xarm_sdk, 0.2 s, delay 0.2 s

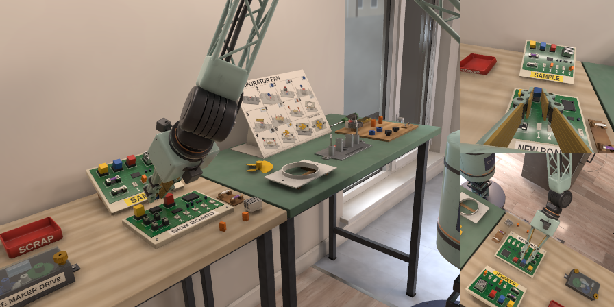R 738 -557 80, 0 -74 -67, -100 -1 0, 20. Base. Camera 1129 230 446, -60 -74 -31, -75 65 -8
arm.set_servo_cartesian([737.9, -557.5, 80.2, 179.7, -47.9, -89.2])
arm.set_gripper_position(98)
base.move(0.0, 0.0, 0.0)

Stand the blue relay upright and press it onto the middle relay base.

arm.set_servo_cartesian([739.3, -561.5, 61.7, 179.8, -48.9, -89.7])
arm.set_gripper_position(0)
base.move(0.1, 0.0, 0.0)
